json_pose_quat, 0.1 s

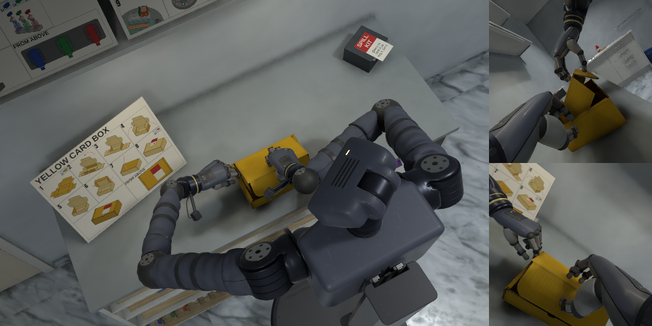R 406 35 994, 16 6 -99, 99 0 16, 45, tips 15 21 124, 21 73 125, 4 88 126, -12 79 121, -27 79 109. L 470 154 922, 1 -55 -84, -4 84 -55, 1, tips 16 -37 122, 16 -62 125, 6 -44 69, -10 -41 61, -21 -40 55. Base. Camera -202 301 2530, 40 -11 -91, -45 -89 -9
{"right": {"position": [0.406, 0.035, 0.994], "rotation": [0.037, 0.702, 0.707, 0.078], "gripper": 0.045, "thumb": [0.015, 0.021, 0.124], "index": [0.021, 0.073, 0.125], "middle": [0.004, 0.088, 0.126], "ring": [-0.012, 0.079, 0.121], "little": [-0.027, 0.079, 0.109]}, "left": {"position": [0.470, 0.154, 0.922], "rotation": [0.002, 0.018, -0.958, 0.287], "gripper": 0.001, "thumb": [0.016, -0.037, 0.122], "index": [0.016, -0.062, 0.125], "middle": [0.006, -0.044, 0.069], "ring": [-0.010, -0.041, 0.061], "little": [-0.021, -0.040, 0.055]}, "base": [0.000, 0.000, 0.000]}

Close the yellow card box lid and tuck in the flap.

{"right": {"position": [0.408, 0.035, 0.987], "rotation": [0.064, 0.699, 0.705, 0.103], "gripper": 0.028, "thumb": [0.016, 0.027, 0.123], "index": [0.021, 0.070, 0.125], "middle": [0.004, 0.085, 0.126], "little": [-0.027, 0.077, 0.109]}, "left": {"position": [0.470, 0.155, 0.920], "rotation": [0.003, 0.017, -0.959, 0.284], "gripper": 0.000, "index": [0.016, -0.058, 0.124], "middle": [0.006, -0.043, 0.069]}}
